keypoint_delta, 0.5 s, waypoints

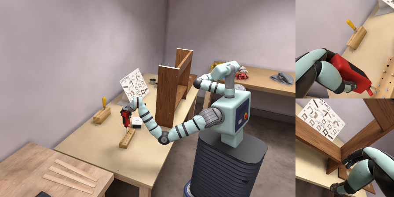R 590 770 1771, -19 97 17, -71 -26 66, 50, tips 12 8 104, 18 70 105, 3 70 106. L -120 824 1242, -7 100 6, 78 9 -62, 37, tips 12 -16 105, 18 -67 106, 3 -65 106. Base. Camera 1787, 2 47 88, 100 -4 0

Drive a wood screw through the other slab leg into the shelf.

R500500500503501497497499503t501499500m500500500 L509502510489499508517502495t501473492i500503500m501514496 B500500500
